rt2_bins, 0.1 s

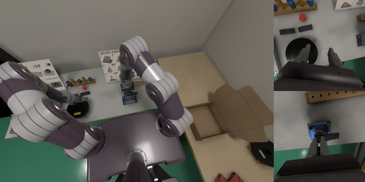R 383 -21 151, 1 0 -100, 6 -100 0, 12. L 395 335 172, 36 -14 -92, -35 -94 1, 60. Base. Camera 5 -11 900, 45 -9 -89, -20 -98 0

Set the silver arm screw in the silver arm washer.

0 128 128 127 128 128 96 254 128 128 128 128 128 128 91 128 128 128
